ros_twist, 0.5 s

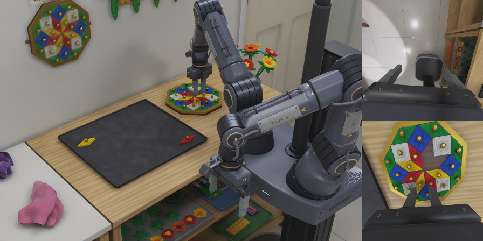R -97 -644 78, 0 1 -100, -100 -3 0, 31. L 422 140 280, 0 0 -100, 0 -100 0, 110. Base. Camera 1110 868 1189, -49 -67 -55, -81 59 0

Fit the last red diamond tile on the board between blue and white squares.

right_twist: {linear: {x: 0.165, y: 0.182, z: 0.005}, angular: {x: 0.06, y: 0.01, z: -0.01}}
right_gripper: {position: 0.031}
left_twist: {linear: {x: 0.000, y: -0.001, z: 0.000}, angular: {x: 0.00, y: 0.00, z: 0.00}}
left_gripper: {position: 0.110}
cmd_vel: {linear: {x: 0.000, y: 0.000}, angular: {z: 0.000}}
